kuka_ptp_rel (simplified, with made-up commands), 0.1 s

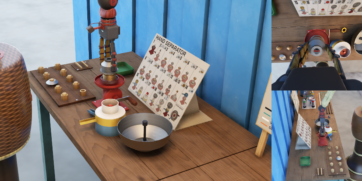R joints -10 24 39 88 0 28 8, 572 100 197, 0 0 -100, 4 -100 0, 67. Torso joints 372. Camera -122 -1538 956, 40 80 -45, 90 -44 1

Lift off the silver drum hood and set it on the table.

PTP_REL {A1 -0.56, A2 -0.93, A3 -0.61, A4 0.22, A5 0.00, A6 1.33, A7 0.56}
GRIP(56.7)
